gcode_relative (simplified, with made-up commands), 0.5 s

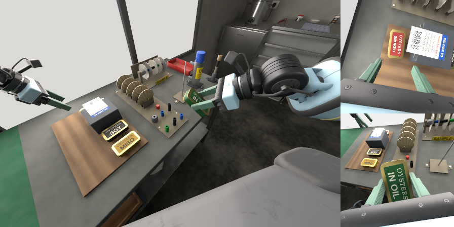R 463 -203 958, 50 60 -62, 77 -64 0, 57. L 677 295 897, 22 -36 -91, -86 -51 0, 72. Base. Camera 215 -24 1222, 63 -20 -75, -30 -95 0

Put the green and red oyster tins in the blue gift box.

T1 G91 G1 X0.0 Y0.0 Z0.0 A0.0 B0.0 C0.0 S46.0
T2 G91 G1 X12.3 Y-5.9 Z-20.7 A0.0 B0.1 C1.4 S72.0
